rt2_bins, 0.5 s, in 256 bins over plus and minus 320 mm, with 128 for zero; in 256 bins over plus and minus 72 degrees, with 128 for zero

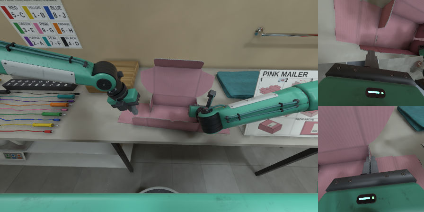R 553 -198 57, 84 -8 -53, -9 -100 0, 2. L 469 107 111, 12 -29 -95, -11 -96 28, 0. Base. Head 0 47. Camera 131 1 511, 68 0 -73, 0 -100 0

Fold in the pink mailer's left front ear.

0 128 128 128 128 128 128 255 128 127 104 139 138 124 255 128 128 128 128 128
